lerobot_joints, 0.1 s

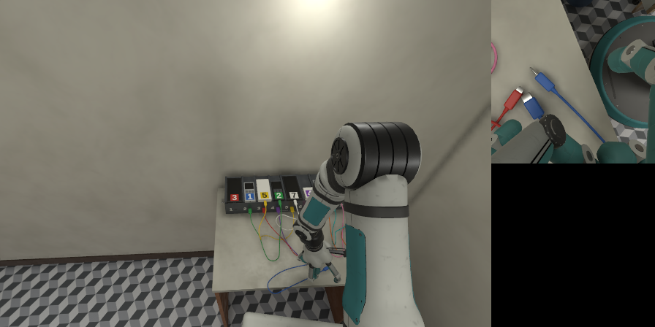R joints -8 37 132 -49 29 -58, 394 -48 73, -10 -39 -92, -40 86 -32, 39, tips 0 28 100, 56 -18 147, 16 22 108, -16 22 108, -56 -18 147. Torso joints 790. Base. Camera 24 197 922, 72 8 -69, 11 -99 0
{"j1.pos": -7.7, "j2.pos": 37.5, "j3.pos": 131.6, "j4.pos": -49.4, "j5.pos": 29.1, "j6.pos": -57.7, "grip.pos": 25, "thumb_x.pos": 0.0, "thumb_y.pos": 28.2, "thumb_z.pos": 100.2, "index_x.pos": 55.9, "index_y.pos": -18.3, "index_z.pos": 146.5, "middle_x.pos": 15.8, "middle_y.pos": 22.0, "middle_z.pos": 108.4, "ring_x.pos": -16.0, "ring_y.pos": 22.2, "ring_z.pos": 108.0, "little_x.pos": -56.0, "little_y.pos": -18.5, "little_z.pos": 146.5, "t1.pos": 790.5, "forward.pos": 0.0, "left.pos": 0.0, "turn_left.pos": 0.0}

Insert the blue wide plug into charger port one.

{"j1.pos": -3.5, "j2.pos": 39.2, "j3.pos": 130.8, "j4.pos": -61.8, "j5.pos": 17.4, "j6.pos": -46.4, "grip.pos": 25, "thumb_x.pos": 0.0, "thumb_y.pos": 28.4, "thumb_z.pos": 99.9, "index_x.pos": 56.2, "index_y.pos": -18.3, "index_z.pos": 146.6, "middle_x.pos": 15.6, "middle_y.pos": 21.4, "middle_z.pos": 108.7, "ring_x.pos": -15.9, "ring_y.pos": 22.2, "ring_z.pos": 108.0, "little_x.pos": -55.5, "little_y.pos": -18.6, "little_z.pos": 146.5, "t1.pos": 790.5, "forward.pos": 0.2, "left.pos": 0.0, "turn_left.pos": 0.0}
